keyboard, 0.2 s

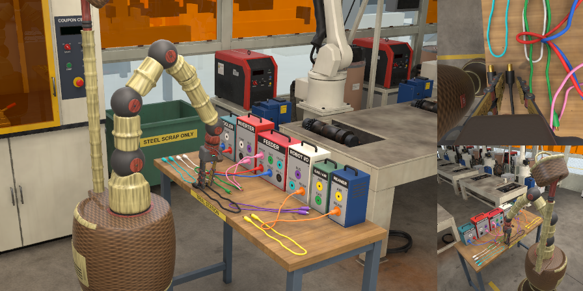R -48 935 2139, -13 98 13, 85 5 52, 30. Base. Camera 958, 0 34 94, 100 -1 0

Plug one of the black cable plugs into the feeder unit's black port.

> x30
